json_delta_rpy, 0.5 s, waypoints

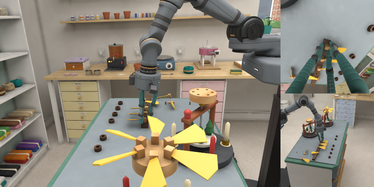R 602 171 867, 11 0 -99, 49 87 5, 27. Base. Camera 526 959 1256, 11 -94 -33, -99 -10 -4

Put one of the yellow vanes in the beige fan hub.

{"arm": {"position": {"x": 0.1, "y": 0.1, "z": 0.0}, "rotation": {"roll": 0.0, "pitch": 0.0, "yaw": -0.5}, "grip": 0.00}, "base": {"forward": 0.0, "left": 0.1, "turn_left": 0.0}}
